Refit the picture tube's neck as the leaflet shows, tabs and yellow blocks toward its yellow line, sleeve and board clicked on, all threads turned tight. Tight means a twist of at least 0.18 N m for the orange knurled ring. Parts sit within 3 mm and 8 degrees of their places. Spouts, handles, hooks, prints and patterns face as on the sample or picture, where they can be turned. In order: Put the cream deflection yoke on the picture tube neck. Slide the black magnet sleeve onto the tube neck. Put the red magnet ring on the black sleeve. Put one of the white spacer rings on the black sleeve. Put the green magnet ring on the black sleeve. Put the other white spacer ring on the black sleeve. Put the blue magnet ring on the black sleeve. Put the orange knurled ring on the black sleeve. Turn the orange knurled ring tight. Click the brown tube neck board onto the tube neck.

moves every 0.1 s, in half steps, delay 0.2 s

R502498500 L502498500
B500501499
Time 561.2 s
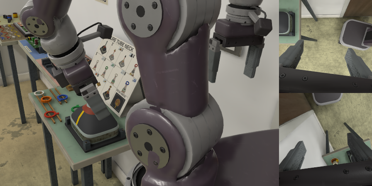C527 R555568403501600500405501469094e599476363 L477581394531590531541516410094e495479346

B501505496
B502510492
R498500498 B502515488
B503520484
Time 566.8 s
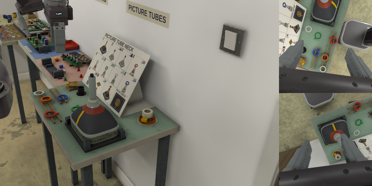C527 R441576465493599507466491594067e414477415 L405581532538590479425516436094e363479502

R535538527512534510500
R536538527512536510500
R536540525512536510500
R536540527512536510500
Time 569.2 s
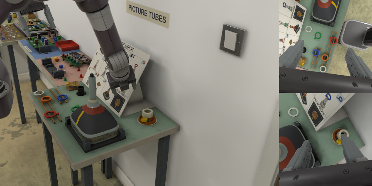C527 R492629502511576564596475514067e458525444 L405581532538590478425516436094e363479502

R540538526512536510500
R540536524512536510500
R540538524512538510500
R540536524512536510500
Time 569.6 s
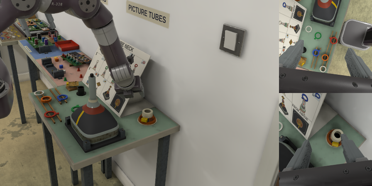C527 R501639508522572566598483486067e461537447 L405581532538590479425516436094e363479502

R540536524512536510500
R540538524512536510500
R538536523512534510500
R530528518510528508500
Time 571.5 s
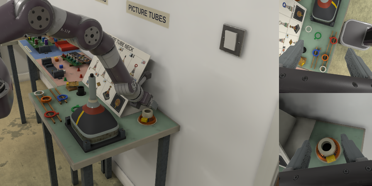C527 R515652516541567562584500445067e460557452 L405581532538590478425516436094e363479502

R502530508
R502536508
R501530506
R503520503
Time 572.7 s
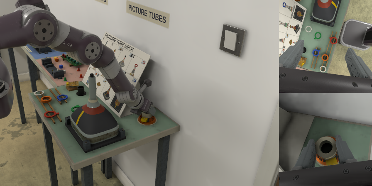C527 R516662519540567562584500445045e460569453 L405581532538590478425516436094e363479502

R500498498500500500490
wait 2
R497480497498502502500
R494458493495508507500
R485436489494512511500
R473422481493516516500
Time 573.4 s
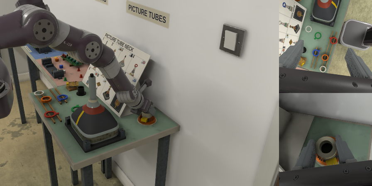C527 R516659518540568561583501444045e460563454 L405581532538590478425516436094e363479502

R464414475492518518500
R459412472490520519500
R457412470490520521500
R455414471492520520500
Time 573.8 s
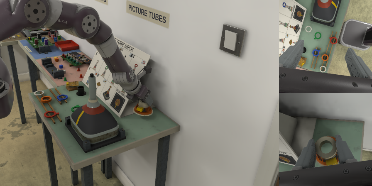C527 R510643514539576552575507434045e456541454 L405581532538590478425516436094e363479502

R453414473494522518500
R451414474493524516500
R452418476495524513500e466412493 Le500502500
R452422476496522511500
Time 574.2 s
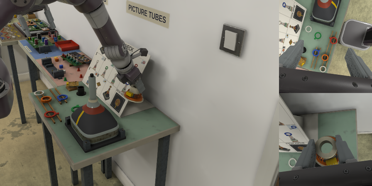C527 R501625508535584541562512422045e449519452 L405581532538590478425516436094e363479502

R454430477497520507500
R457434481498520500500
R459440482501518494500
R460444484502514489500
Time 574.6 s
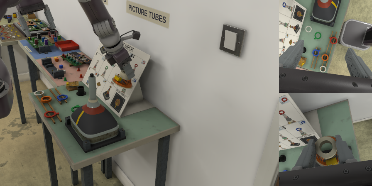C527 R491608504536587534547514413045e440505447 L405581532538590478425516436094e363479502

R455452481503510483500
R450460478502508479500
R442468476501508477500
R433476475499506478500
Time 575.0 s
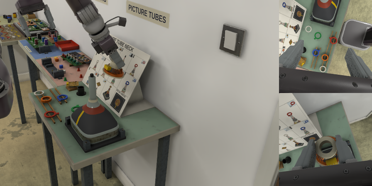C527 R482598500548582531540511409045e426502438 L405581532538590478425516436094e363479502

R429486474499504476500e447500474
R429492472499502476500e454498485
R440496478500502482500e464498493
R455496483501502485500e476498501
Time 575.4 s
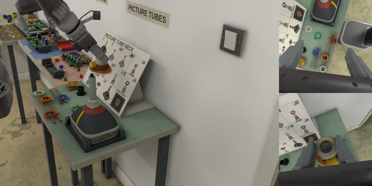C527 R467594495563573528538503408045e414502432 L405581532538590478425516436094e363479502

R478498491e487498505
Re497498503
R500500498
hold
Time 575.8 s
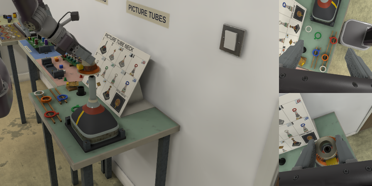C527 R459593493569567528537500407045e411502433 L405581532538590478425516436094e363478502

hold
hold
R497498497
R497498497
hold
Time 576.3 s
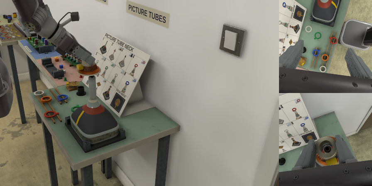C527 R459593493569567528537500407045e411502433 L405581532538590478425516436094e363478502

hold
R507504505e505500515 Le500502500
R515514511e510508527
R512536510e511522530
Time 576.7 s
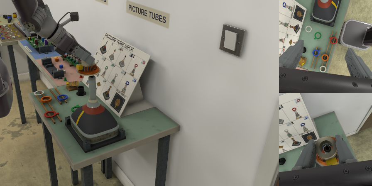C527 R460594493569567528537500407045e411502434 L405581532538590478425516436094e363478502

R504552501e509532531
R499550496e505534523 Le500500498
R499542496e504530518
R499540496e503534512 Le500500500
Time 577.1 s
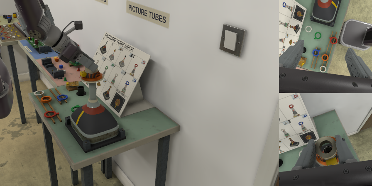C527 R461604495569567527537500407045e413508440 L405581532538590478425516436094e363479501

R499548496e503540512 Le500498500
R498560498
R497572497
R497574497
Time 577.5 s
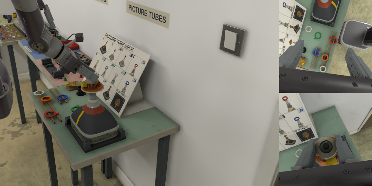C527 R461615495569567527537500407045e414517444 L405581532538590479425516436094e363479501

R497564497
R499542496
R499522496
R497508497
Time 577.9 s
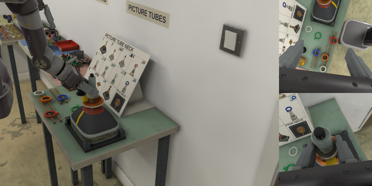C527 R461629495569567527537500407045e415528449 L405581532538590478425516436094e363479501

R497502497
hold
hold
R500504498500498500524
hold
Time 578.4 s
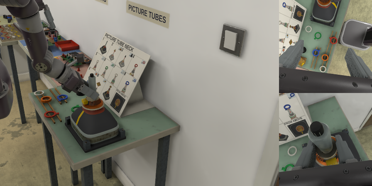C527 R461630494569567528537500407045e415529449 L405581532538590478425516436094e363479502

R500500498500500500500
hold
hold
hold
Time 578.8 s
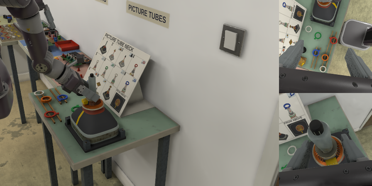C527 R461630494569567528537500407069e415529449 L405581532538590478425516436094e363479501

R488488492500504500500 L506514507498494498460
R474476483500510500500 L512534518497488497460
R457476472500516500500 L519556531495480495465
R448482458500518500500 L525574542493474495500
R467488442500520500500 L529584549492470493500
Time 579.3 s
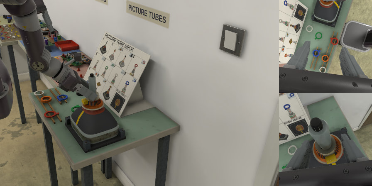C527 R457627492570567525533500406069e411525448 L407586535541589479429516432047e366483510

R498494425500522500500 L529586549492470493500
R526500413498524500500 L529586549492470493500
R545500404498526500500 L531586549494468493500
R559496405500526500500 L529586549494468493500
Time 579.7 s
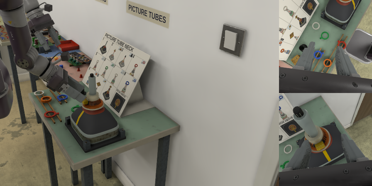C527 R453625479573567514518501402069e409522445 L413605546548586482445513417047e373497529

R567492414500524498500e543486483 L527584549492470493500
R573490421500524498500 L527584551492470493500
R578488424500526498500 L528586553494468493500
R578488424500526498500 L529584551495468495500
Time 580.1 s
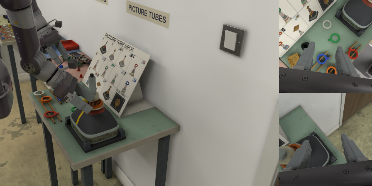C527 R466625460574567501500500400069e418519439 L420624557556582487466509406047e378515542

R578488424500526500500 L529584549495468495500
R578486426498526500500 L527582549494470493500
R578486426498524498500 L525580550494470493500
R578486426500524498500 L521564541495476495500
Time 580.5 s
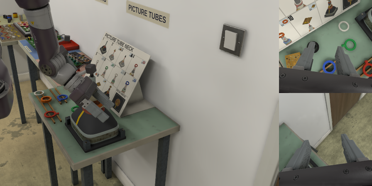C527 R483622445572568487482501402069e429518433 L426643569561579496488504401047e382536550

R576486426500526498500 L514542526497482497500
R574486427500526498500 L507518513
R573488431500524498500 L503504503
R560490444500518498500
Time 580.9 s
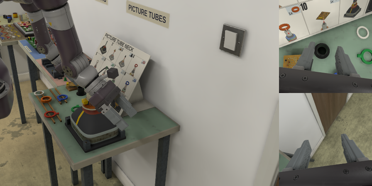C527 R500620430569567474464500407069e439518427 L430656576564577502503499400047e383548552

R541492461500512500500
R520494479
R505496493500502498500
R497498497500502498500
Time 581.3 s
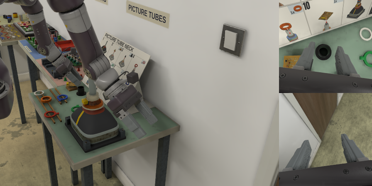C527 R512618419565568466454500411069e445518424 L430656577564577503504500400047e383548551

hold
R500498498
hold
hold
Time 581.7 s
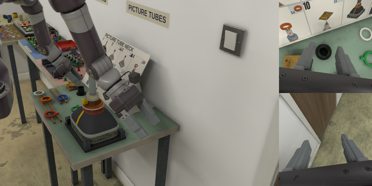C527 R512618419565567465453500412069e445518424 L430656577564577503504500400047e383548551

L498496498
hold
L499496496
hold
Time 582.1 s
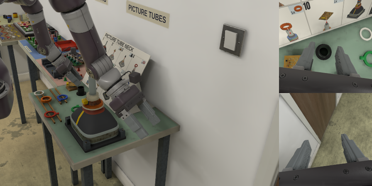C527 R512618419565567465453500412069e445518424 L430656577564577503504500400047e383548551

hold
hold
L502514498
L504530499500498498500
L508542498
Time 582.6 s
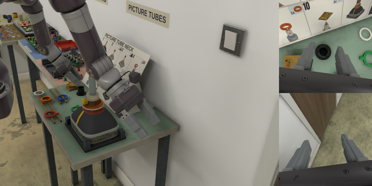C527 R512618419565567465453500412069e445518424 L430656577564577503504500400047e383549551

L508544498
L508536498
L506524499
L502512498
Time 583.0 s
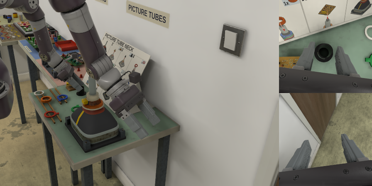C527 R512618419565567465453500412069e445518424 L432666577565576503505499400047e384558551

hold
hold
L500498498500500500460
L500498498500500500460
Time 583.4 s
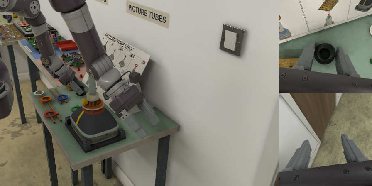C527 R512618419565567465453500412069e445518424 L433668577565576503505500400047e385560551

L500498498500500500467
hold
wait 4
L499478496
L502456489500502500500
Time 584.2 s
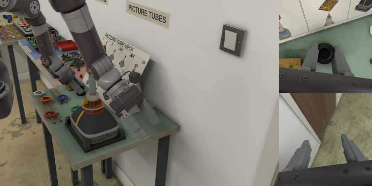C527 R512618419565567465453500412069e445518424 L433668577565576503505500400032e385560551

L510436469500506500500
L517428447500508500500
R499500496 L522426432500508500500
L524428423500508500500
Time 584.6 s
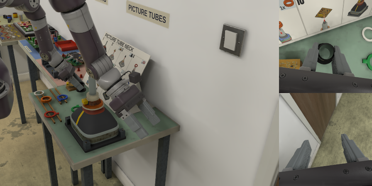C527 R512618419565567465453500412069e445518424 L434658573565576502503500400032e387547549

L526428419498508500500
L526428421498508498500
L526428421498508498500
L526430421500510500500
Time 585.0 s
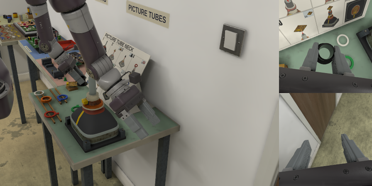C527 R512618419565567465453500412069e445518424 L439643556564577499498500400032e392530540

L528430418500510500500
L528428420498508498500
L526430421498508498500
L526430421500508500500
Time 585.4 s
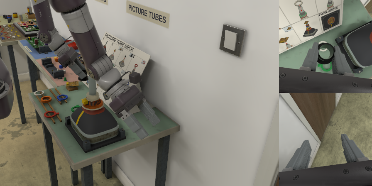C527 R512618419565567465453500412069e445518424 L445628539564577495492500400032e396515527

L526428421500508500500
L526428421498508498500
L526430421498510498500
L526434421498510500500
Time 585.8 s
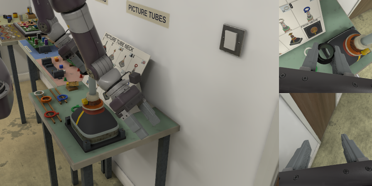C527 R512618419565567465453500412069e445518424 L451613522564577492487500401032e396502511

L527446415500508500500
L528460412500508498500
L523480426
L517494447498504500500
